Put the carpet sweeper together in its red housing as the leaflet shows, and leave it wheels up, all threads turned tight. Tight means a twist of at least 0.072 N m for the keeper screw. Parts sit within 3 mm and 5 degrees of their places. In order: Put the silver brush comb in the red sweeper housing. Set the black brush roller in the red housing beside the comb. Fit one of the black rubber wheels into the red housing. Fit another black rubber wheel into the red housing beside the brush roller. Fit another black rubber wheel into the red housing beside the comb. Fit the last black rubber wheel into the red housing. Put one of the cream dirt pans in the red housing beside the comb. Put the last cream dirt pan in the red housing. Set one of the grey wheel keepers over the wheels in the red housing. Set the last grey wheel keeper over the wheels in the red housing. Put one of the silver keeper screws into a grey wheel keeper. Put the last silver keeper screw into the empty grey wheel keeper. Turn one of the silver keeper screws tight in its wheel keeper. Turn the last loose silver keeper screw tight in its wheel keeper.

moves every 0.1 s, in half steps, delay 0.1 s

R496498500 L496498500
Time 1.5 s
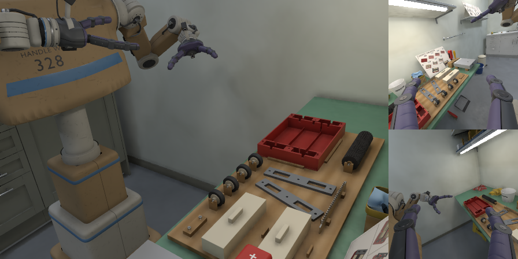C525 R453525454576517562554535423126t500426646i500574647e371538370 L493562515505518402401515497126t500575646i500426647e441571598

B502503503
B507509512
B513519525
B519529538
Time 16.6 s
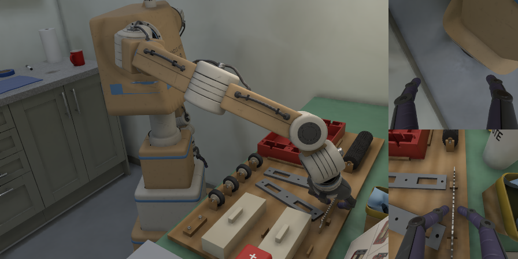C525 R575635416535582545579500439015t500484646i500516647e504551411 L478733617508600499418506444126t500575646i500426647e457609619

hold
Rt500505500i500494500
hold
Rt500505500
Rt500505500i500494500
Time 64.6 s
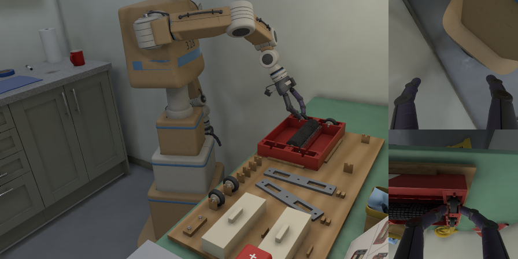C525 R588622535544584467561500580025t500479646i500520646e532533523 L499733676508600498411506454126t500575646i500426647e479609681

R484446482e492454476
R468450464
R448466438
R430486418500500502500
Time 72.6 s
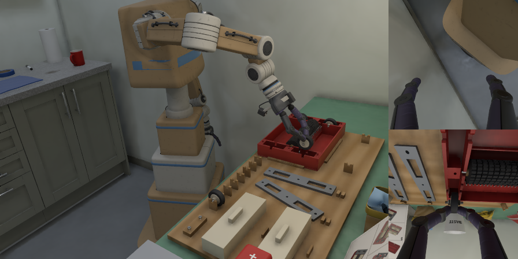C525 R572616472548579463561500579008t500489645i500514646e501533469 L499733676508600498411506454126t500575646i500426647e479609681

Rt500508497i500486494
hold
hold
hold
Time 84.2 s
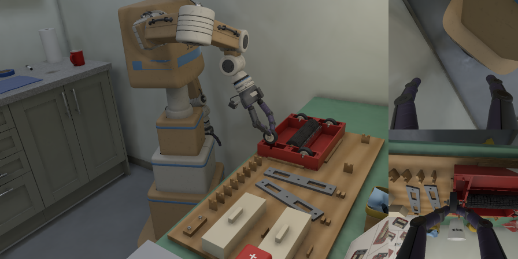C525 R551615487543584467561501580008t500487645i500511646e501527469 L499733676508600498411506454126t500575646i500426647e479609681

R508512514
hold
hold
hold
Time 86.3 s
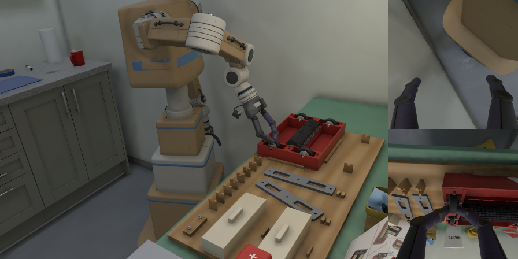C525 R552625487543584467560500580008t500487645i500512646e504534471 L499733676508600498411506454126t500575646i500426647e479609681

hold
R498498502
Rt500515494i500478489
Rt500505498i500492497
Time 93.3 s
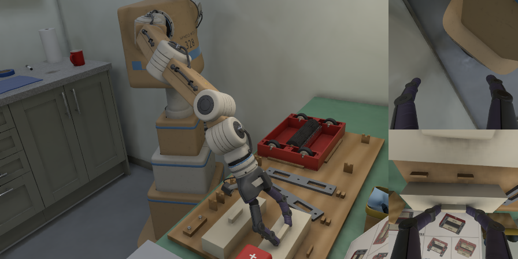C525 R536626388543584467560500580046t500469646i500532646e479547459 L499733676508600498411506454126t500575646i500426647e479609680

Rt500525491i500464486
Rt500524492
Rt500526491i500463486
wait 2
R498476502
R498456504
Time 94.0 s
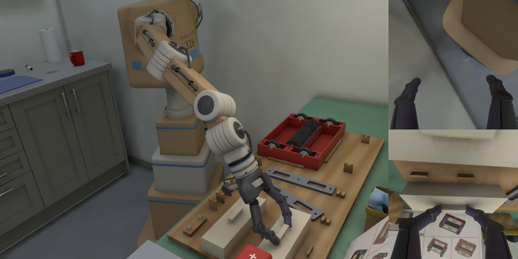C525 R536626388543584467560500580043t500470645i500530646e479547458 L499733676508600498411506454126t500575646i500426647e479609680

R502434506
R504426514
R516434534
R530450558
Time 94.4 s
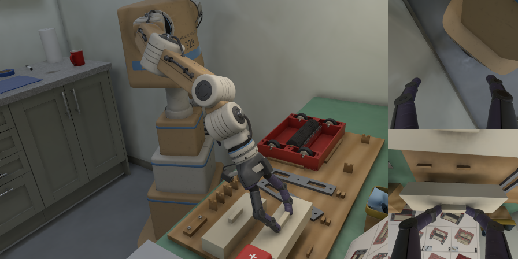C525 R536614389543584467561500580043t500470645i500530646e473538457 L499733676508600498411506454126t500575646i500426647e479609680

R544470584
R551486602e484484498 Le498500500
R557494610e500486502
R559496612
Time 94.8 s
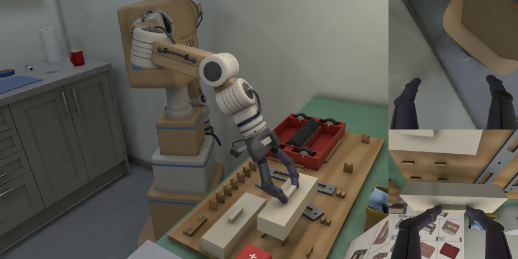C525 R545610406543584467561501580043t500470645i500530646e469535456 L499733676508600498411506454126t500575646i500426647e479609681

R559496612
R557496610
R559496612
R557498612
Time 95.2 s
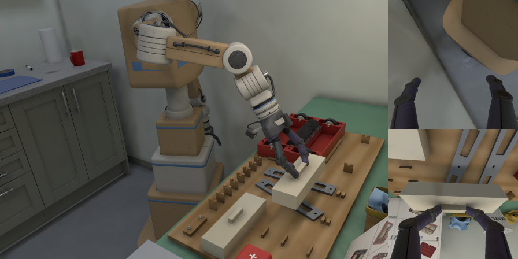C525 R558610429543584467561500580043t500470645i500530646e477534458 L499733676508600498411506454126t500575646i500426647e479609681

R555496608e570488522
R555496608e576484530
R557496610
R557496610
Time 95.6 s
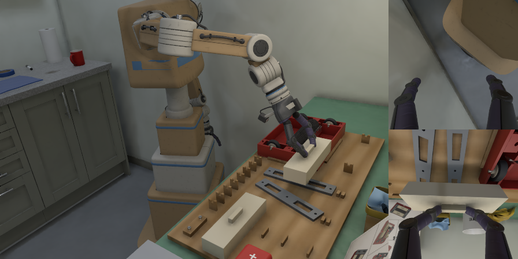C525 R570610451543584467561500580043t500470645i500530646e492531463 L499733676508600498411506454126t500575646i500426647e479609681

R557494610
R557496612
R557496610e584498570
R555498608e580496578
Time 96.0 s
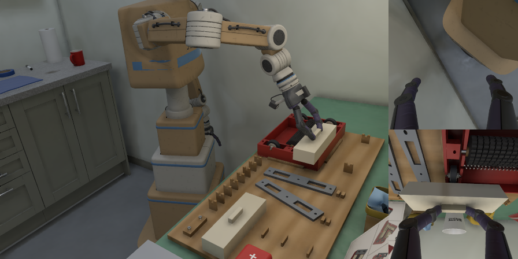C525 R583610476543584467561500580043t500470645i500530646e509531476 L499733676508600498411506454126t500575646i500426647e479609681

R552496598
R542500584
R528510556500500498500
R512520528
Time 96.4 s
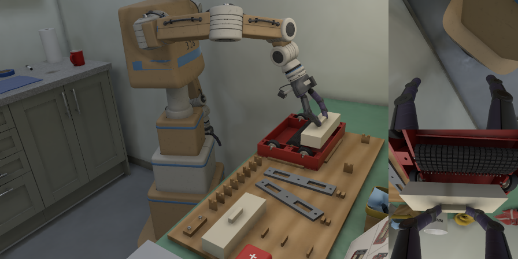C525 R592610492543584467561500580043t500470645i500530646e521532489 L499733676508600498411506454126t500575646i500426647e479609681

R502514508
hold
R498498500
hold
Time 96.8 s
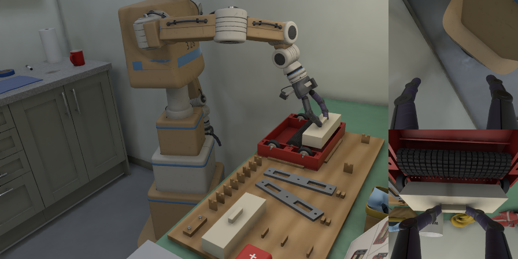C525 R593613494544584467561500580043t500470645i500530646e521533490 L499733676508600498411506454126t500575646i500426647e479609681

hold
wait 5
R496496498
hold
hold
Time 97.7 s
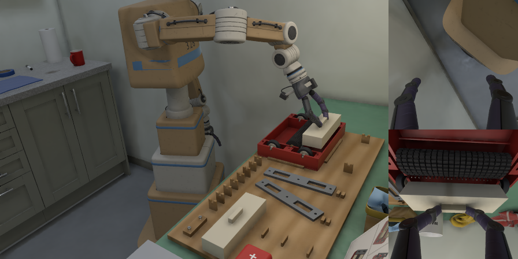C525 R593613494544584467561500580043t500470645i500530646e521534490 L499733676508600498411506454126t500575646i500426647e479609681

hold
R496496496
R496496496502500500500
R496496496
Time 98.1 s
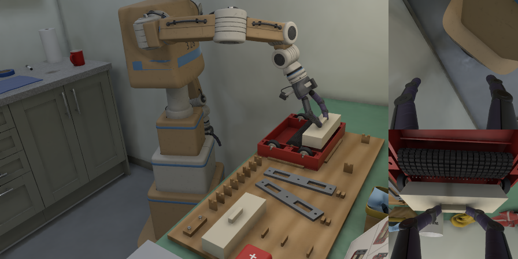C525 R593613493544584467561500580043t500470645i500530646e521533489 L499733676508600498411506454126t500575646i500426647e479609681

hold
hold
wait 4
R498504502
R498512504
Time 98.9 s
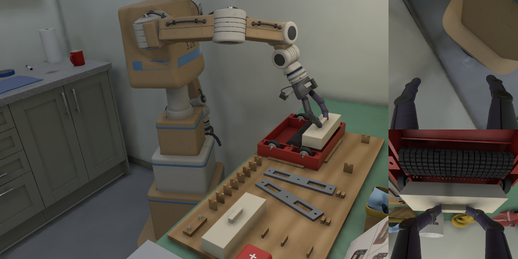C525 R593614493544584468561499580043t500470645i500530646e521534489 L499733676508600498411506454126t500575646i500426647e479609681

R498514502
R498512502
R496508500
hold
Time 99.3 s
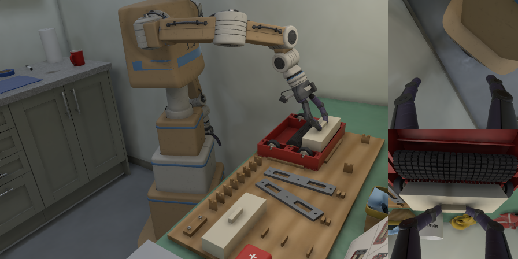C525 R592617494543584468561499580043t500470645i500530646e521536489 L499733676508600498411506454126t500575646i500426647e479609681

hold
hold
R500506500
R500518498
R500526498
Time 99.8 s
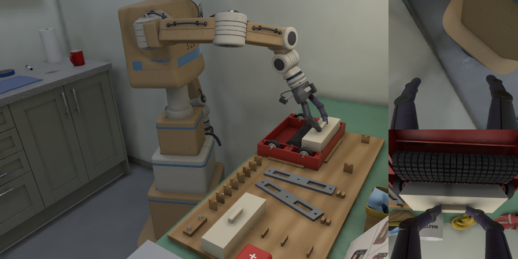C525 R593618493543584468561499580043t500470645i500530646e521537490 L499733676508600498411506454126t500575646i500426647e479609681

R500526500
R498524500
R498520500
R498512502
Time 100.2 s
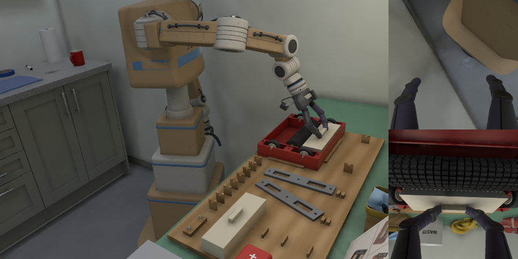C525 R593624493543584468561499579043t500470645i500530646e522541490 L499733676508600498411506454126t500575646i500426647e479609681

hold
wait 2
R496498500t500513497i500480495
Rt500499500i500499500
Rt500498500i500502500
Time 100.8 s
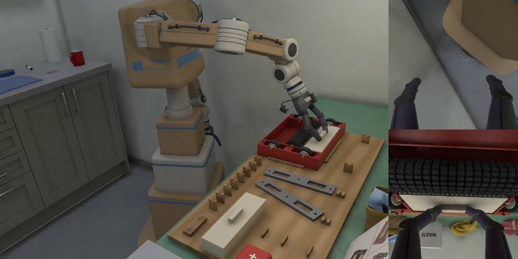C525 R593625493544584468561499580044t500470645i500531646e522541490 L499733676508600498411506454126t500575646i500426647e479609681

Rt500496500i500504500
Rt500495500i500505500
Rt500494500i500505500
Rt500494500i500503500
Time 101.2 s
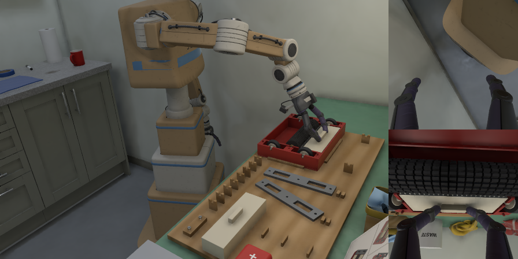C525 R593625493544584468561499580053t500465645i500535646e522541490 L499733676508600498411506454126t500575646i500426647e479609681

hold
Rt500500501
hold
hold
R500480500
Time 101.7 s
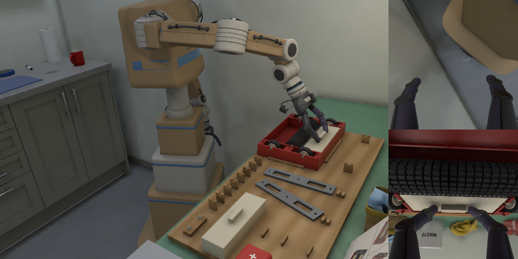C525 R593625493543584468561499580059t500461646i500537646e522541490 L499733676508600498411506454126t500575646i500426647e479609681

R498460500t500497500i500504500
R494442494e494462492
R484436486
R464448464
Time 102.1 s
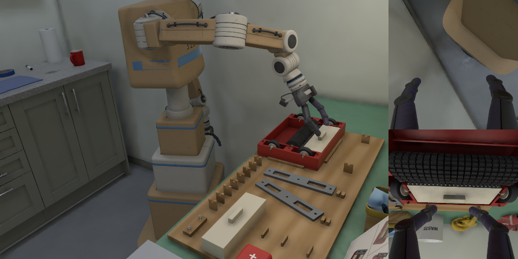C525 R591614491544584468560499580065t500459646i500540646e520535488 L499733676508600498411506454126t500575646i500426647e479609681

R444468442
R430488426500502502500
R420494416
R418498414e416496430
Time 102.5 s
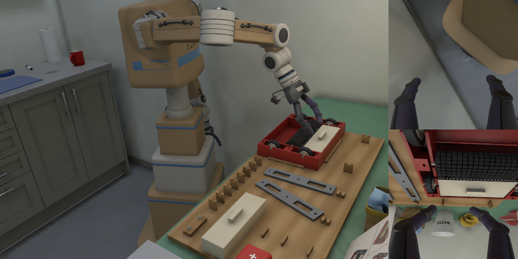C525 R579612478543584467561500579065t500459646i500541646e507532474 L499733676508600498411506454126t500575646i500426647e479609681

R416498414500502500500e408494436
R416498414
R416498414
R418498416
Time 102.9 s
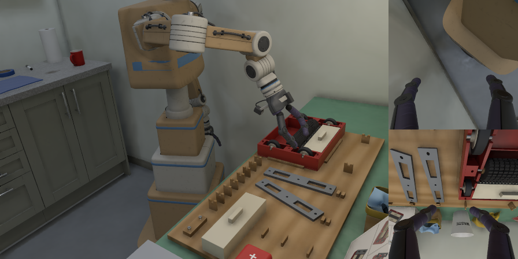C525 R562612460543584467562499579065t500459646i500541646e487532461 L499733676508600498411506454126t500575646i500426647e478609681

R420496418
R420496418500502500500
R420496416
R420498416498502500500
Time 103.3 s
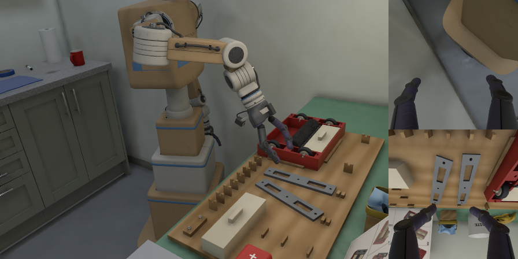C525 R546612442543584467562499578065t500459646i500541646e465536455 L499733676508600498411506454126t500575646i500426647e478609681

R420496418
R420496418
R420496418
R416496416498502500500
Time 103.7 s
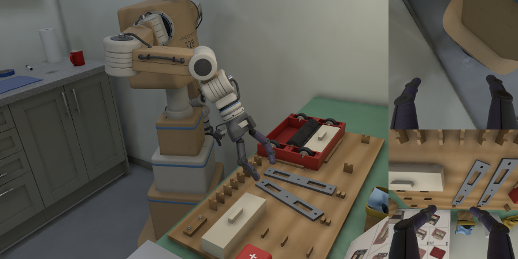C525 R530612425543584467562499578065t500459646i500541646e448540456 L499733676508600498411506454126t500575646i500426647e478609681

R420496418
R428498426
R442500440500502500500
R460508462
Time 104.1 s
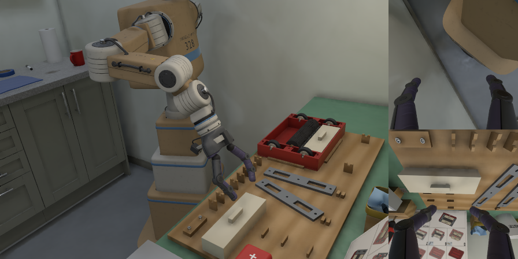C525 R514613408543584466563499577065t500459646i500541646e439542458 L499733676508600498411506454126t500575646i500426647e478609681

R478516480
R492514496
R498504500
hold
